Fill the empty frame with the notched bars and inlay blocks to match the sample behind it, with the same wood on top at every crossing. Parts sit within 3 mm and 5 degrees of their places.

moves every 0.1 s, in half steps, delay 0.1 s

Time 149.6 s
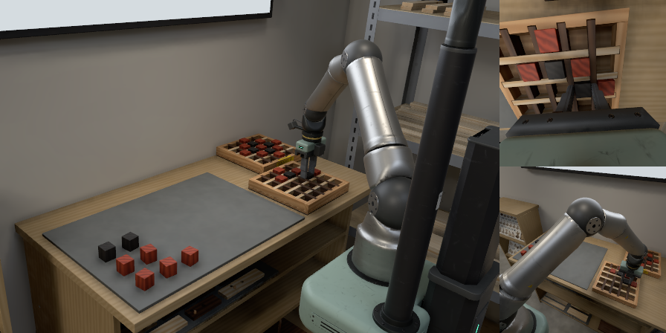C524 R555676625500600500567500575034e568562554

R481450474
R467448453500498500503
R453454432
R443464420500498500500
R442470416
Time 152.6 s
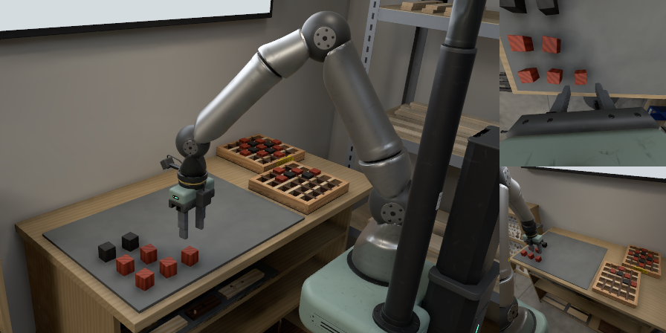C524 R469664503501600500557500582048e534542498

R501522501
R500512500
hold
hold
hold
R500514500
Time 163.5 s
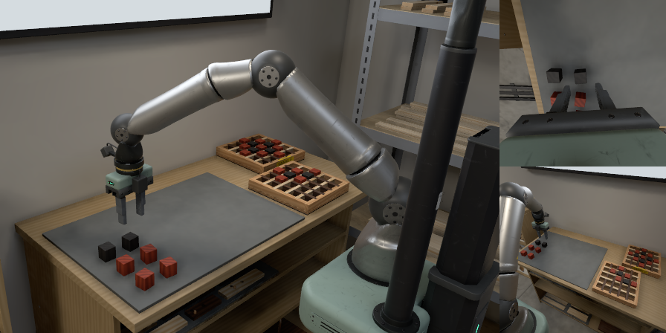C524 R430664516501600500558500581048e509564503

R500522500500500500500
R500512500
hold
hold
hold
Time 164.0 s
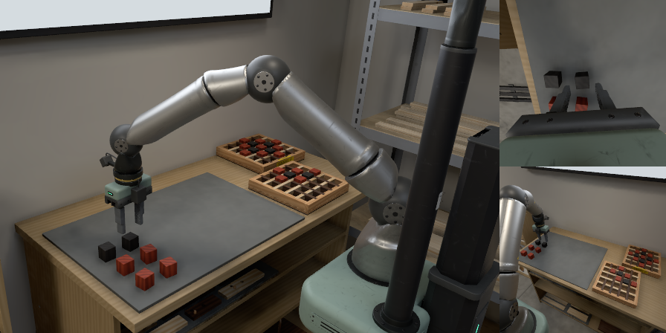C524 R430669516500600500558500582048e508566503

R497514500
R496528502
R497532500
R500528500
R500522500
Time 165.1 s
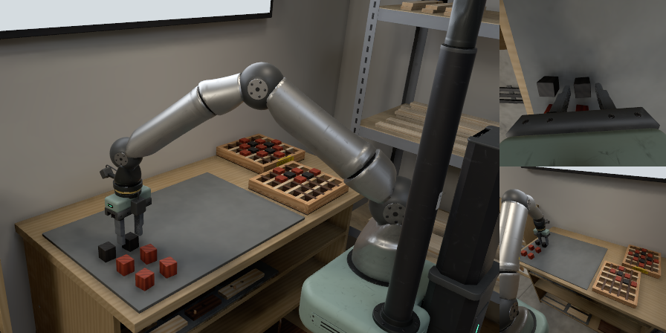C524 R429677516500600500558500582048e505570504

R500500500500500500490
R500500500500500500490
R500500500500500500490
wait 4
R500482500
R501462501
R504442504
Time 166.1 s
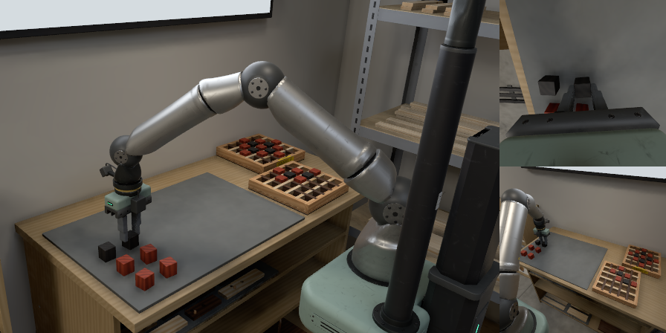C524 R430673516500600500558500582030e506568504

R512434511
R535436530500502500500
R561448551
R577462563500502500500
R580472566499504499500
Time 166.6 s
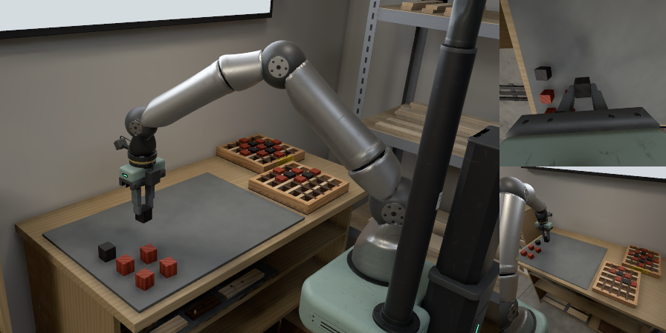C524 R442658526499600500559500581030e519556506

R580478566
R581484569
R582486568500502500500
R582488568
R582490568501502499500
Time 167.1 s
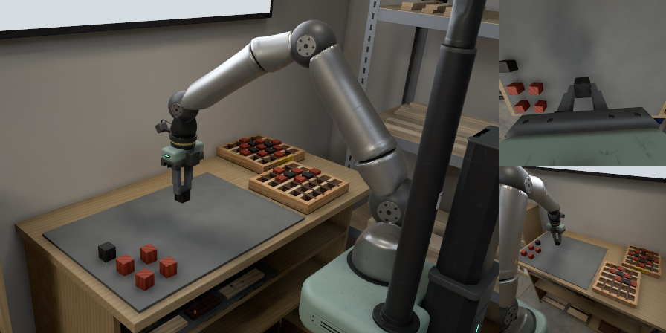C524 R464653545499600500560501580030e533546512

R582492570501504499500
R582494570
R583496569500502500500
R582498568499502499500
R582498568
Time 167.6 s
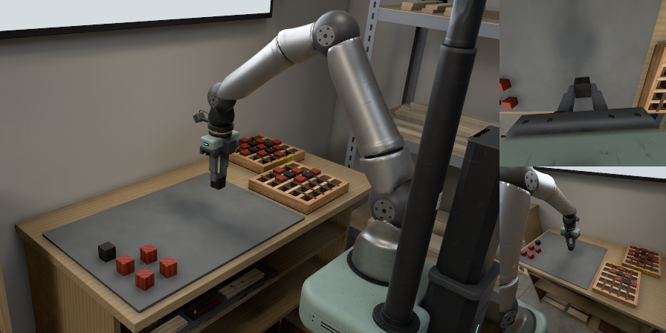C524 R487652564500600500562500578030e545542517

R582500570501502499500
R583502569501504499500
R582502568
R581504569500502500500
R582506570
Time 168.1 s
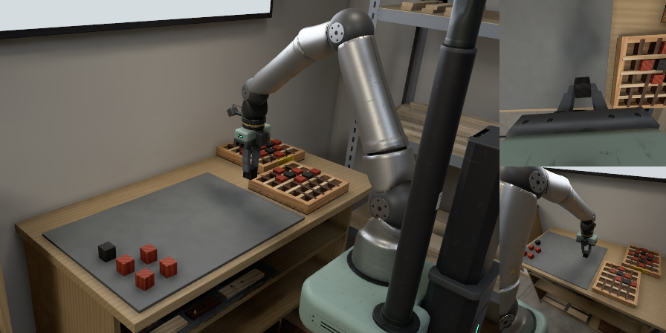C524 R507652581500600500564500577030e552542521

R583508569500502500500
R582510568500504500500
R579514568
R575518564
R566520555501502499500
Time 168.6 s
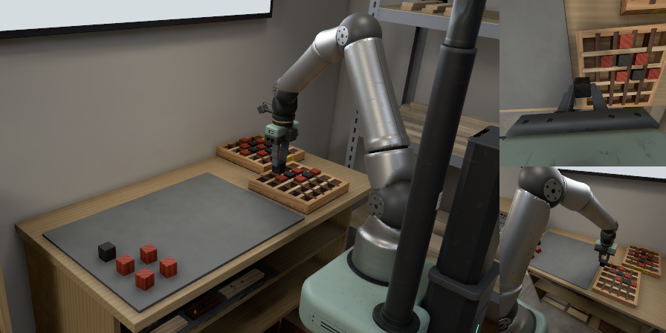C524 R529655599500600499565500576030e559545531

R553528543
R538534532501502501500
R522538518
R507534504
R499526499
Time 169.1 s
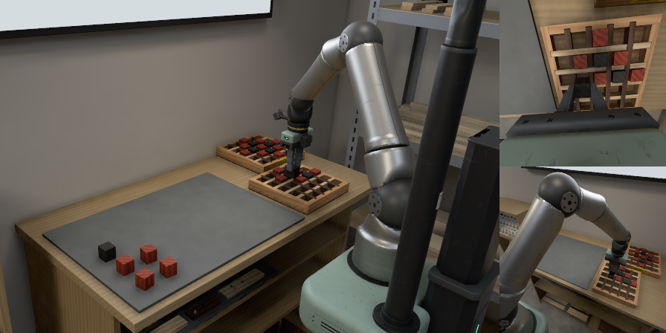C524 R540664608500600500566500575030e562550539

R499516499
R500508500
hold
hold
R500506500
R501514499
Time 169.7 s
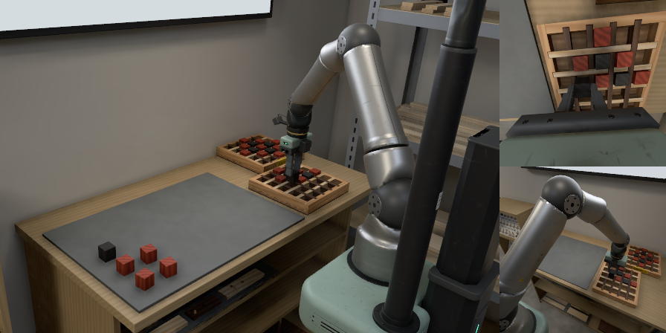C524 R540667608500600500566500575030e562552541

R501516499
R500514500
R499514501
R500514500
R500516500
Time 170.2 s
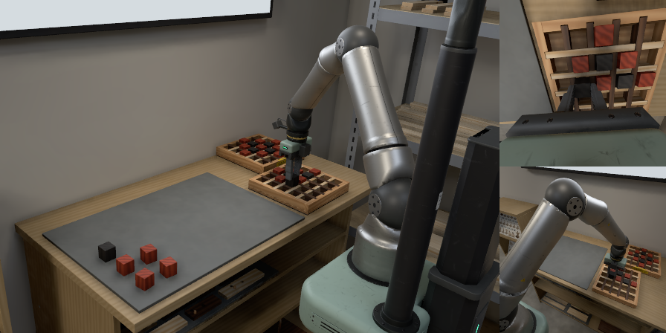C524 R540671608500600500566500575030e561554543

R500518500
R500518500
R500516500
R500510500
R500506500
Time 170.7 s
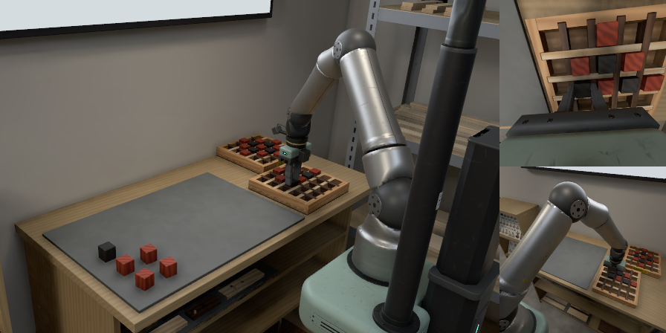C524 R540676608500600500566500575030e561556545

hold
hold
R500500500500500500510
R500500500500500500504
R500498500
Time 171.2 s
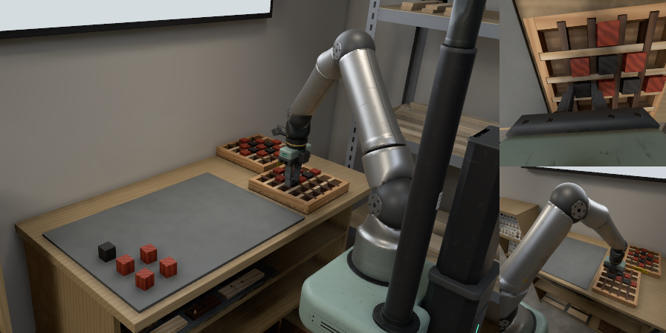C524 R540676608500600500566500575039e560556545

R500482500
R497464497
R484450482
R467446464500502500503
R448450444
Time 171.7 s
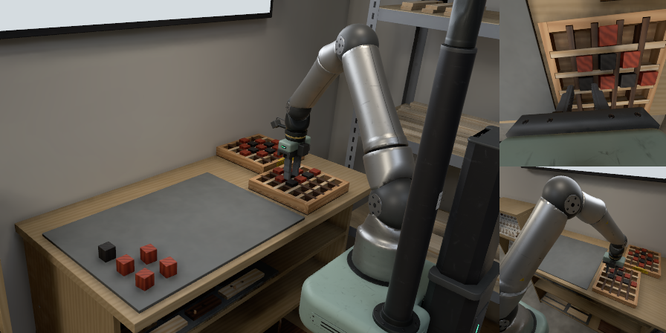C524 R538668606500600500567500575034e561552541

R438458432500502500504
R429466424499504499500
R426474421
R426480421500502500500
R428484419500502500504
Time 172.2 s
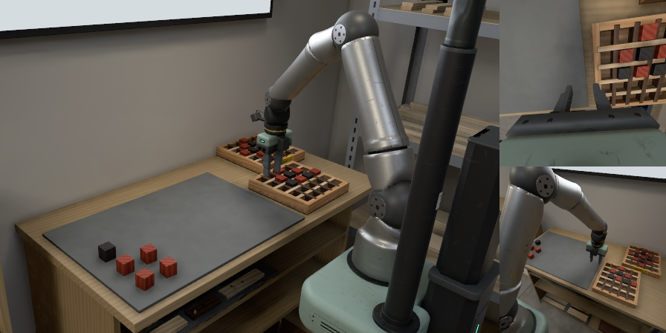C524 R520658586500600500569500573039e556543526

R426486418499504501500
R425488419
R425490419500502500500
R426494418499502499503
R426496418499502499500
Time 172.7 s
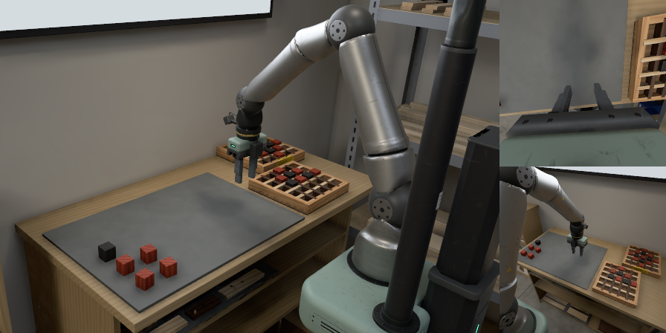C524 R497655561500600500571500571046e549539513

R425496419500502500500
R425498419499504501500
R426500418
R425502419500502500500
R423502418500502500503
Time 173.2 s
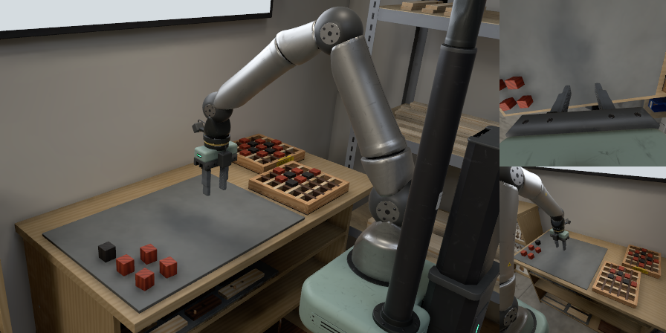C524 R476654539500600500573500569046e540541506

R425504419500504500500
R428506419
R426510418499502501500
R426514421499502501500
R431518425501502501500e454528482
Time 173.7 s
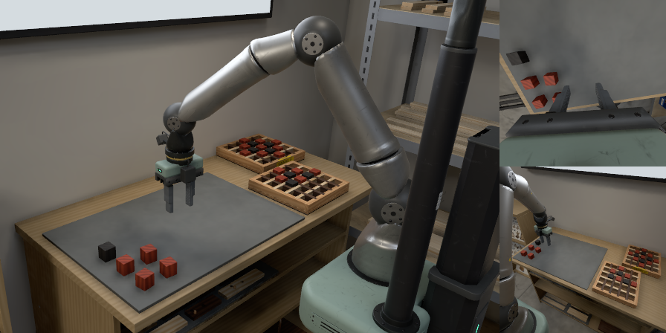C524 R456656516500600500575500567049e528546499

R438520432501502501500
R450526445
R462534459499502501500
R479538478
R493538493
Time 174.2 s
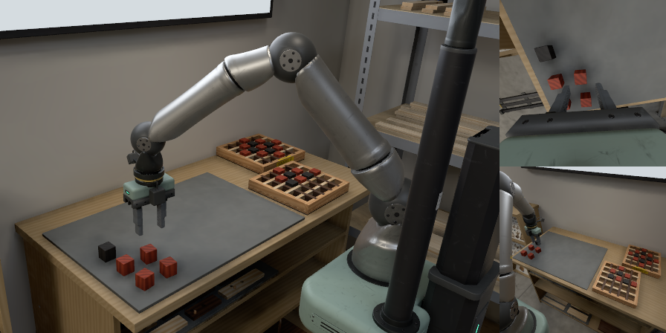C524 R444663503500600500576500565049e519553496

R500528500500500500500
R500516500
R500508500
hold
hold
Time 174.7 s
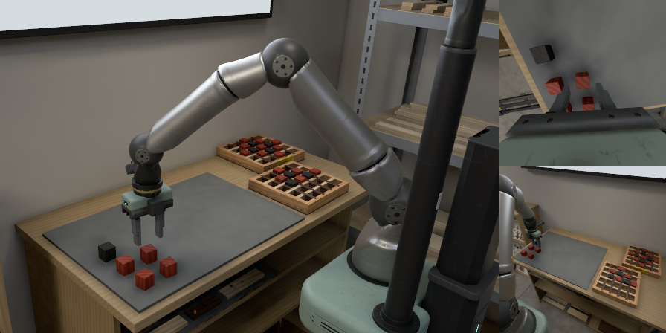C524 R444669503500600500576500565049e515556496

hold
R499514501
R499526501
R499530501
R500528500
R500524500
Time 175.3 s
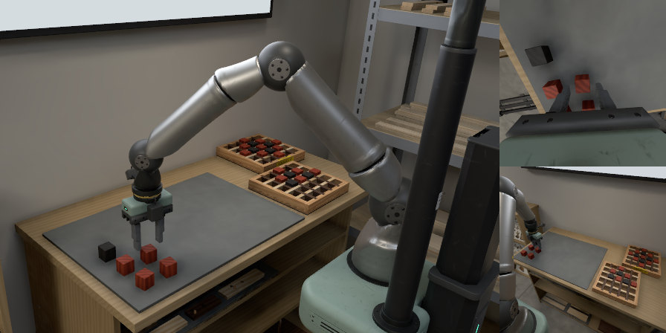C524 R443674503500600500576500565049e513559497

R500514500
R500506500
hold
hold
R500500500500500500460
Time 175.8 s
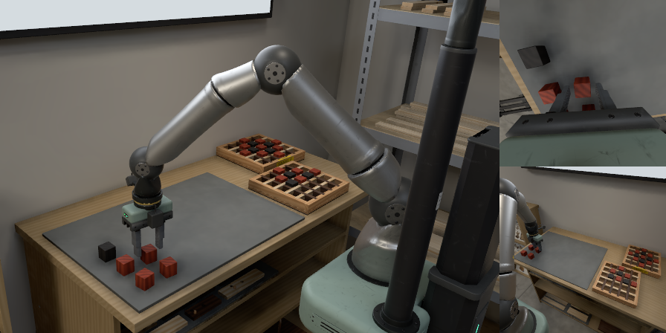C524 R443677503500600500576500565049e512559497

R500500500500500500460
R500500500500500500460
hold
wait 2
R500482500
R500462500
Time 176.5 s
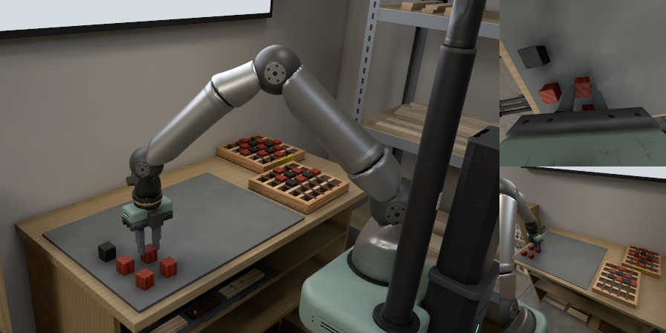C524 R443677503500600500576500565030e512559497

R503442503
R512432511
R531436534500498500500
R553448557
R567460572499498499500
